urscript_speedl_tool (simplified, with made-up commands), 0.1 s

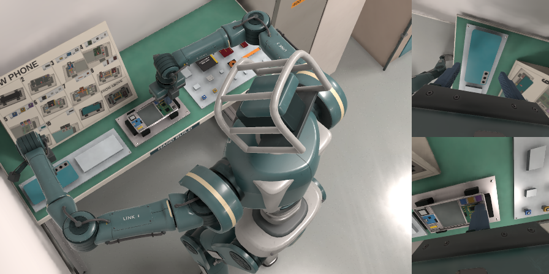R -64 1687 965, 1 100 1, 80 -1 60, 0. L -423 1648 678, 0 100 0, -59 0 80, 88. Base. Camera 1725, 3 90 44, 100 -4 0

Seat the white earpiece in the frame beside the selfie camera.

right: speedl(in_tool([0.000, 0.002, -0.016, 0.00, 0.00, 0.00]), a=5)
right: rq_move(255)
left: speedl(in_tool([0.000, 0.000, 0.000, 0.00, 0.00, 0.00]), a=5)
left: rq_move(52)
set_base([0.000, 0.000, 0.00])
